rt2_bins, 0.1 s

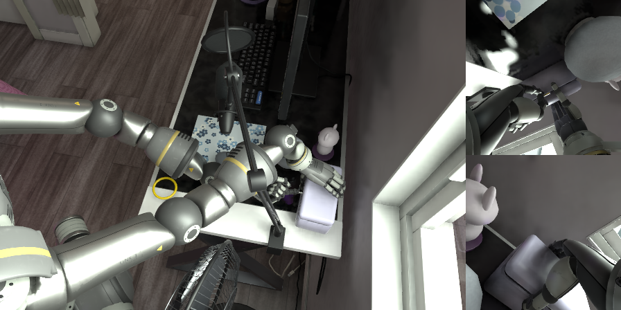R 825 -223 63, 6 -18 -98, 61 -77 17, 81, tips 13 -7 103, 17 97 99, 4 94 102, -10 96 98, -23 90 85. L 747 -186 104, 70 -49 52, -24 52 82, 0, tips 28 -66 79, 25 -94 101, 4 -34 54, -8 -32 49, -19 -31 46. Camera 382 -460 957, 29 42 -86, 83 -56 0

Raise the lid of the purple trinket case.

0 127 127 126 130 130 126 21 128 129 128 128 127 128 128 128 128 128 128 128 128 128 128 129 128 131 128 128 128 255 128 128 128 128 128 128 128 128 128 128 128 128 128 128 128
